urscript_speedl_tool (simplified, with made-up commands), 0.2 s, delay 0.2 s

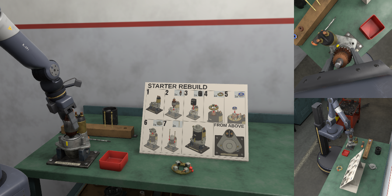R -296 346 896, 21 95 24, 75 0 -66, 51. Camera 495, -1 27 96, 100 2 0

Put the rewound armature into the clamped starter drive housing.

speedl(in_tool([-0.004, 0.004, 0.005, 0.00, 0.00, 0.00]), a=5)
rq_move(160)
